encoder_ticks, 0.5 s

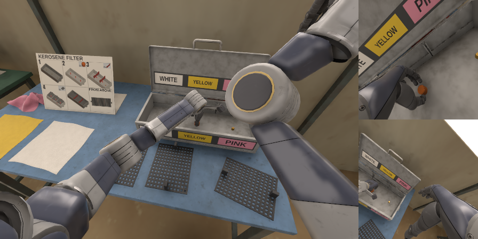R joints -23 109 38 67 -58 -116 -31, 550 -220 488, 0 0 -100, 100 0 0, 96, tips 15 -12 123, 21 106 124, 4 106 125, -13 107 122, -28 104 102. L joints 0 61 -52 48 21 -65 41, 683 21 40, 0 0 -100, -100 0 0, 32, tips 15 -23 124, 24 -70 126, 7 -71 125, -10 -41 66, -21 -39 59. Torso joints 551. Base. Head 10 45. Camera 115 14 615, 69 12 -71, 17 -99 0
1782,3286,2482,2805,1387,733,1696,96,15,-12,123,21,106,124,4,106,125,-13,107,122,-28,104,102,2046,2739,1451,2596,2282,1311,2514,32,15,-23,124,24,-70,126,7,-71,125,-10,-41,66,-21,-39,59,551,0,0,2048,2161,2561

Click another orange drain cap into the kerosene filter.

1782,3286,2482,2805,1387,733,1696,96,15,-12,123,21,106,124,4,106,125,-13,107,122,-28,104,102,2042,2733,1451,2585,2278,1325,2516,32,15,-24,124,24,-70,125,6,-70,125,-10,-41,65,-21,-39,59,551,0,0,2048,2161,2561
